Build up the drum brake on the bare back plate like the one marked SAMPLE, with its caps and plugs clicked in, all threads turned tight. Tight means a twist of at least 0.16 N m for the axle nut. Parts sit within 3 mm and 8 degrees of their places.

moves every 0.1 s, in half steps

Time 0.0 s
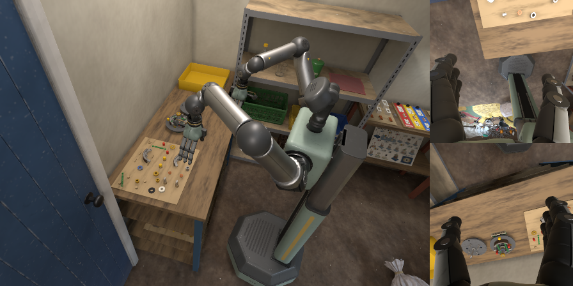C544 R550708529500600500456500410126t500425645i523574647m500574647r477574647e621624556 L494697435500600500544500590126t500576645i523426647m500426647r477426647e541621375

R502498500 L502498500
B501499503
B502498510
B504495519
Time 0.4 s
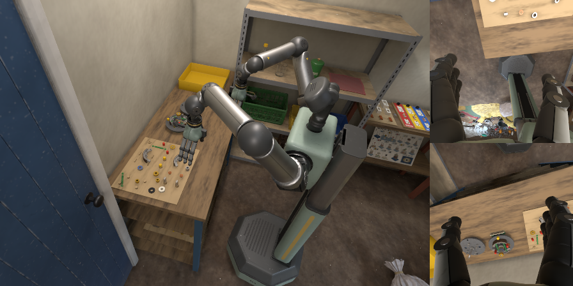C544 R548708528500600500457500410126t500425645i523574647m500574647r477574647e619624557 L494697433500600500542500591126t500576645i523426647m500426647r477426647e542621374

B505492528
R502500500 B507490538
B509489546
B511487554
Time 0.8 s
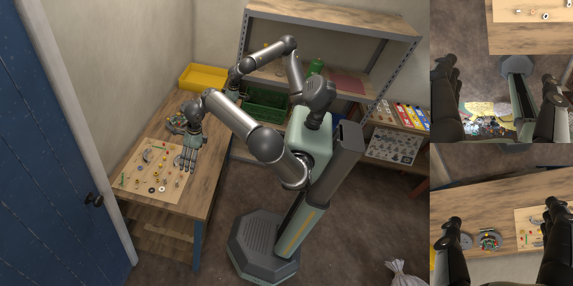C544 R537708522500600500469500405126t500425645i523574647m500574647r477574647e605624559 L495697421500600500530500595126t500576645i523426647m500426647r477426647e549621369

B513485560
B514483567
B514482571
B515481576
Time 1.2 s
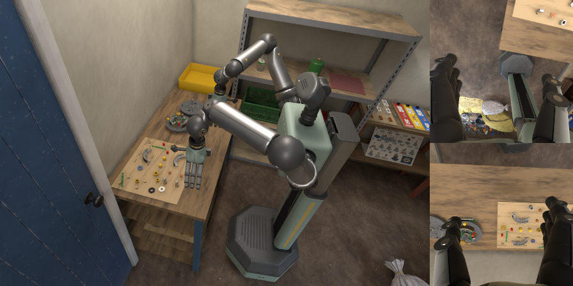C544 R519708509500600500490500401126t500425645i523574647m500574647r477574647e580624560 L499697402500600500510500600126t500576645i523426647m500426647r477426647e562621362

B516481577
B517481580
L502500500 B517481579
B516481578
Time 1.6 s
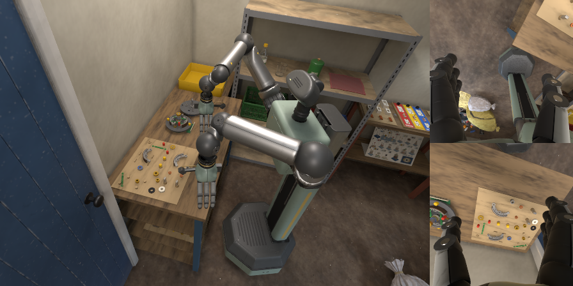C544 R503708490500600500514500401126t500425645i523574647m500574647r477574647e550624554 L510697381500600500486500599126t500576645i523426647m500426647r477426647e580621358

B516481577
B515482572
B514483568
B513484563
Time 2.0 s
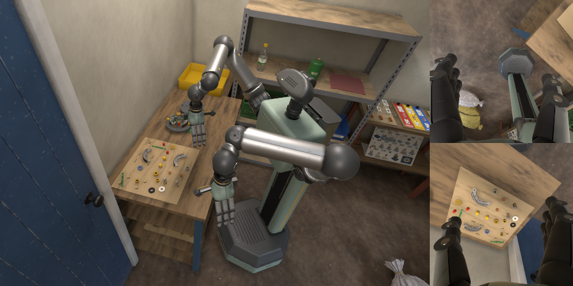C544 R492708469500600500535500406126t500425645i523574647m500574647r477574647e523624542 L523697365500600500464500593126t500576645i523426647m500426647r477426647e597621358

B511486557
B510488549
B508490541
B506492532
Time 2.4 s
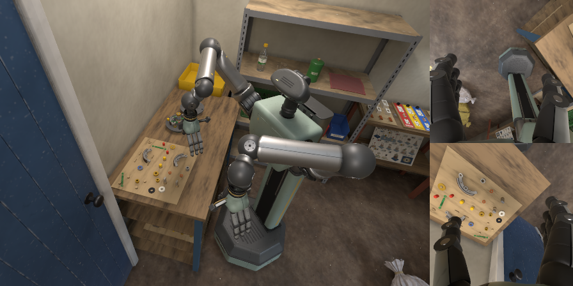C544 R488708455500600500548500412126t500425645i523574647m500574647r477574647e507624530 L533697356500600500451500587126t500576645i523426647m500426647r477426647e609621360

B504494523
B503496514
hold
hold
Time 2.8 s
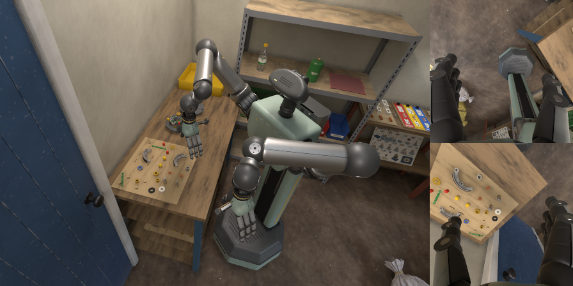C544 R487708452500600500551500414126t500425645i523574647m500574647r477574647e503624526 L536697354500600500448500586126t500576645i523426647m500426647r477426647e612621361

hold
hold
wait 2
Ri500503499r500503499
Ri500512495r500512495
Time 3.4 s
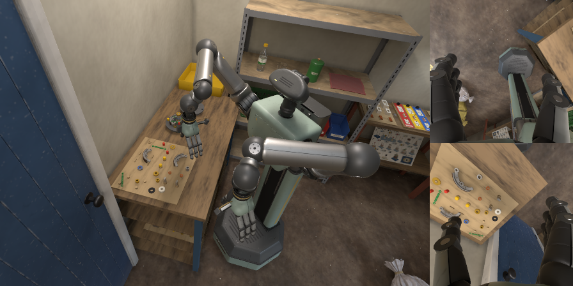C544 R487708452500600500551500414126t500425645i523575646m500574647r477575646e503624526 L536697354500600500448500586126t500576645i523426647m500426647r477426647e612621361

Ri500518491r500518491
Ri500518490r500518490
Ri500518487r500518487
Ri500513490r500513490
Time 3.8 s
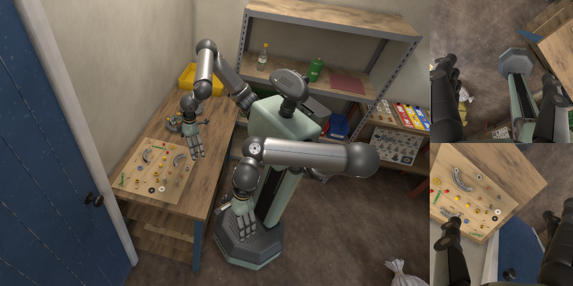C544 R487708452500600500551500414126t500424645i523596635m500574647r477596635e503624526 L536697354500600500448500586126t500576645i523426647m500426647r477426647e612621361

hold
Ri500504496r500504496
Rt500501500
R498504502t500504500i500501499m500496500r500501499
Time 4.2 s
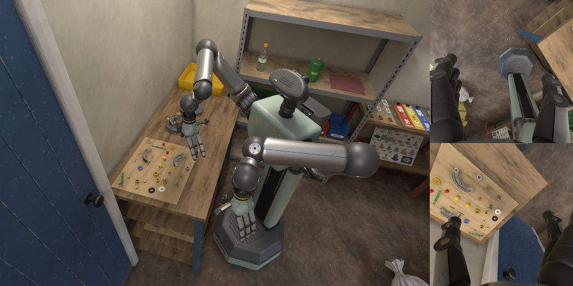C544 R487708452500600500551500414126t500424645i523602630m500574647r477602630e503624526 L536697354500600500448500586126t500576645i523426647m500426647r477426647e612621361

R490510503t500508500m500493500
R470524502500498500500t500510500m500490500
R448538500t500511500m500489500
R424552499498496500500t500509500m500489500
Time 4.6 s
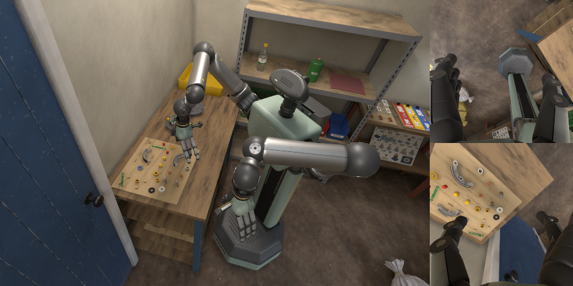C544 R478715451500600500552500415108t500436645i523603629m500561647r477603629e500627525 L536697354500600500448500586126t500576645i523426647m500426647r477426647e612621361

R404562499496494498500t500508500m500489500
R386572500496494498500t500506499m500489499
R376584501496492500500t500506499m500489499e447568462
R374600501496492500500t500506500m500489500e441588456
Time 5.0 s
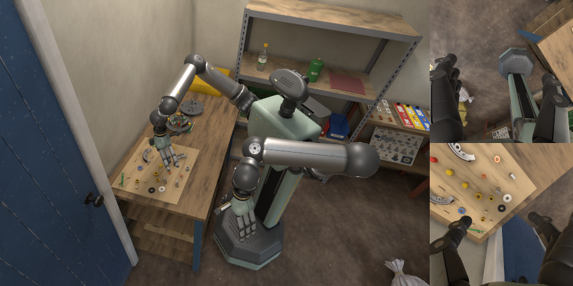C544 R453733451502600498557497418087t500443645i523603629m500548646r477603629e490638518 L536697354500600500448500586126t500576645i523426647m500426647r477426647e612621361

R374616501496492500500t500507500m500489500e440606448
R376628499496492502500t500508500m500489500e445620438
R384634498498494502500t500509500m500488500e462620423
R402620499498494502500t500509500m500488500e478616415
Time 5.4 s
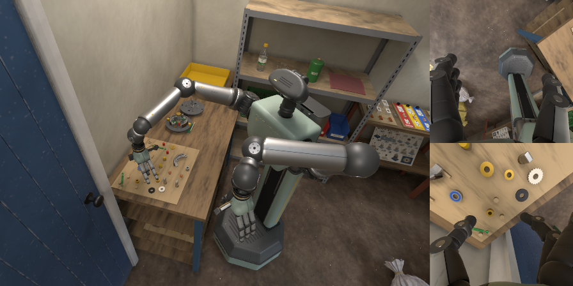C544 R426761451504600497561496421067t500451645i523603629m500536646r477603629e479662505 L536697354500600499448500586126t500576645i523426647m500426647r477426647e612621361

R422596500t500509500m500488500e492610418
R450562500498498502500t500509500m500490500e501586432
R476532498t500509500m500495500e507554451
R492510499t500510500m500497500e502530472
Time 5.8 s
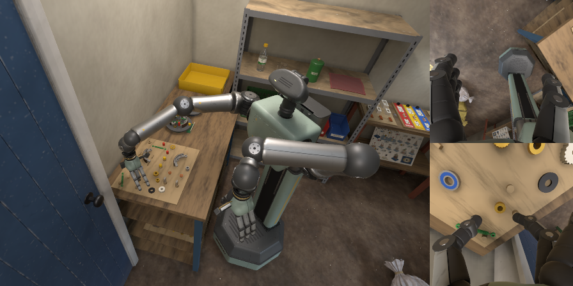C544 R416774451503600497562495422047t500460645i523603629m500525646r477603629e479680491 L536697354500600500448500586126t500576645i523426647m500426647r477426647e612621361

R500502500498500502500t500511500
Rt500512499
R502500502t500507498i500499501m500489497r500499501
Rt500501500i500499500m500500501r500499500
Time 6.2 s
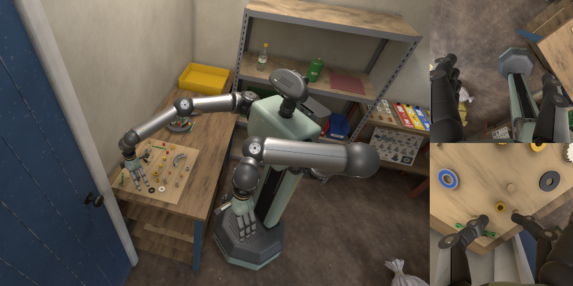C544 R416774451503600496562495422032t500471644i523603629m500521645r477603629e479681491 L536697354500600500448500586126t500576645i523426647m500426647r477426647e612621361

Rt500502500i500499500m500501500r500499500
Rt500505499m500496499
Rt500518495i500498502m500475490r500498502
R504498504t500501500i500501500m500502500r500501500
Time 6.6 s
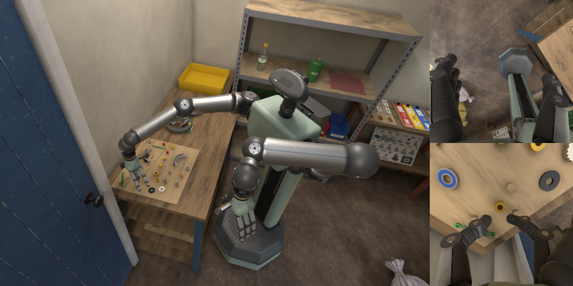C544 R416774451503600496562495422013t500479643i523601630m500510642r477601630e479681491 L536697354500600500448500586126t500576645i523426647m500426647r477426647e612621361

R506496506t500499501i500500501r500500501
Ri500501499m500516505r500501499
R506496502
R506498502
